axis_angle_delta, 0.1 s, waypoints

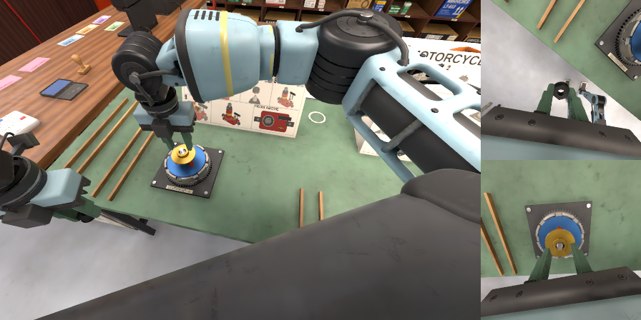R 522 44 120, 0 0 -100, -34 -94 0, 38. L 397 245 127, 0 1 -100, -8 -100 -1, 26. Base. Camera 203 -20 478, 53 -17 -83, -30 -95 0

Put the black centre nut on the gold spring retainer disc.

right position: -2.6 -8.0 1.7; rotation: 0.02 0.03 1.00 9.3
left position: 3.7 -5.5 0.1; rotation: 0.00 -0.01 1.00 16.9; gripper: 1.5
base: 0.0 0.0 0.0
